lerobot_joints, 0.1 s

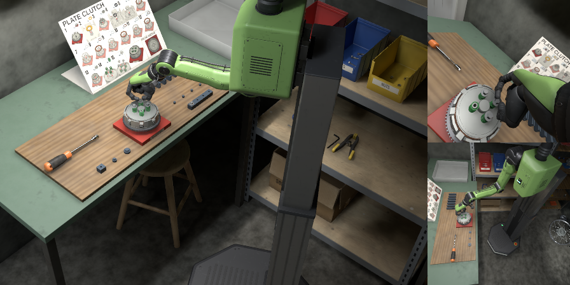R joints 0 12 100 -64 20, 489 -249 965, 0 0 -100, 96 -27 0, 0, tips 10 37 107, 25 54 109, 6 44 69, -10 41 62. Torso joints 931. Base. Camera -66 1304 2317, 13 -71 -69, -98 -21 4
{"j1.pos": 0.0, "j2.pos": 11.7, "j3.pos": 99.7, "j4.pos": -64.3, "j5.pos": 19.7, "grip.pos": 0, "thumb_x.pos": 10.2, "thumb_y.pos": 37.5, "thumb_z.pos": 106.9, "index_x.pos": 25.2, "index_y.pos": 54.0, "index_z.pos": 108.6, "middle_x.pos": 6.4, "middle_y.pos": 44.2, "middle_z.pos": 69.4, "ring_x.pos": -10.2, "ring_y.pos": 41.4, "ring_z.pos": 61.9, "t1.pos": 930.6, "forward.pos": 0.0, "left.pos": 0.0, "turn_left.pos": 0.0}

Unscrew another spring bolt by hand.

{"j1.pos": -0.1, "j2.pos": 11.7, "j3.pos": 99.7, "j4.pos": -64.2, "j5.pos": 19.6, "grip.pos": 1, "thumb_x.pos": 9.2, "thumb_y.pos": 34.5, "thumb_z.pos": 105.9, "index_x.pos": 27.2, "index_y.pos": 58.0, "index_z.pos": 107.6, "middle_x.pos": 6.3, "middle_y.pos": 44.4, "middle_z.pos": 68.9, "ring_x.pos": -10.2, "ring_y.pos": 41.4, "ring_z.pos": 61.1, "t1.pos": 930.6, "forward.pos": 0.0, "left.pos": 0.0, "turn_left.pos": 0.0}
